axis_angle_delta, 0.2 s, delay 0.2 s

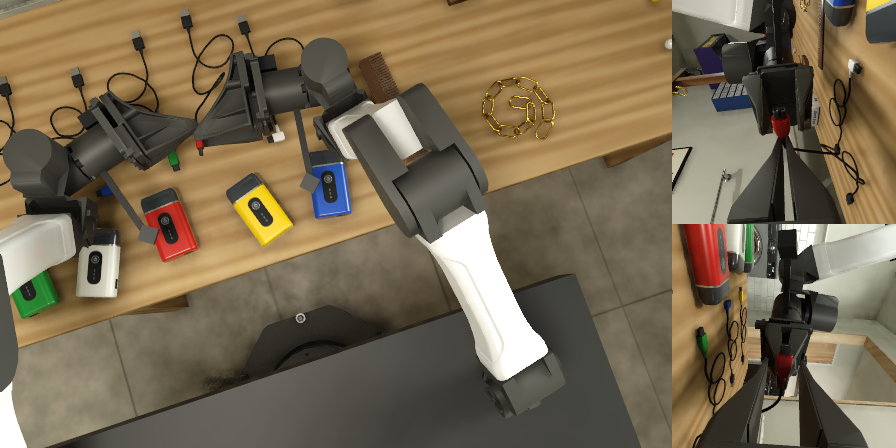R 488 -19 887, 12 99 2, 0 -2 100, 30. L 508 -4 888, 30 -95 -4, 0 5 -100, 4. Camera 229 -124 1670, 12 -3 -99, -31 -95 -1

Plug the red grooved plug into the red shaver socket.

right position: 0.1 0.1 0.0; rotation: -0.13 0.69 -0.71 0.4; gripper: 0.3
left position: 0.0 0.0 -0.1; gripper: 0.0
